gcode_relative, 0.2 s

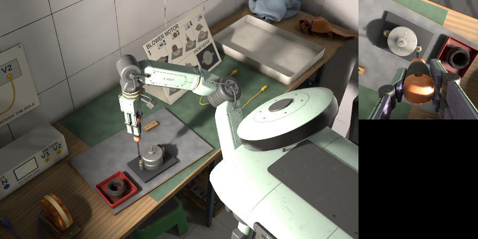R 639 112 1106, -4 0 -100, -42 91 1, 31. Base. Camera -247 676 2148, 54 -47 -70, -65 -76 0

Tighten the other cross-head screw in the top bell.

G91 G1 X-6.0 Y-0.4 Z0.0 A-0.3 B0.2 C16.2 S0.0
